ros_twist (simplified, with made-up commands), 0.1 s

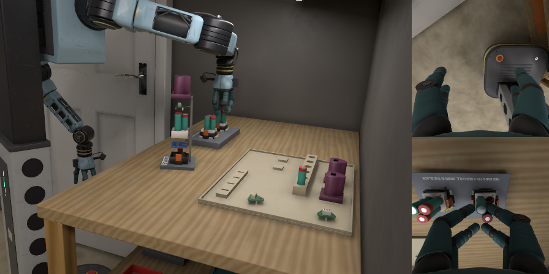R 525 -196 956, 2 0 -100, 87 49 2, 19, tips 19 -16 131, 19 19 131, -19 9 127, -19 -9 128. L 182 249 588, 0 0 -100, 0 -100 0, 112, tips 19 66 131, 19 -66 131, -19 -66 131, -19 66 131. Base. Camera -372 -1151 1224, 63 73 -27, 77 -64 5

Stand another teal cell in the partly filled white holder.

right_twist: {linear: {x: 0.000, y: 0.000, z: 0.018}, angular: {x: 0.00, y: 0.00, z: 0.00}}
right_gripper: {position: 0.024}
right_thumb: {thumb_x: 0.000, thumb_y: 0.000, thumb_z: 0.000}
right_index: {index_x: 0.000, index_y: -0.020, index_z: 0.000}
right_middle: {middle_x: 0.000, middle_y: 0.020, middle_z: 0.010}
right_ring: {ring_x: 0.000, ring_y: -0.020, ring_z: 0.010}
left_twist: {linear: {x: 0.000, y: 0.000, z: 0.000}, angular: {x: 0.00, y: 0.00, z: 0.00}}
left_gripper: {position: 0.112}
left_thumb: {thumb_x: 0.000, thumb_y: 0.000, thumb_z: 0.000}
left_index: {index_x: 0.000, index_y: 0.000, index_z: 0.000}
left_middle: {middle_x: 0.000, middle_y: 0.000, middle_z: 0.000}
left_ring: {ring_x: 0.000, ring_y: 0.000, ring_z: 0.000}
cmd_vel: {linear: {x: 0.000, y: 0.000}, angular: {z: 0.00}}
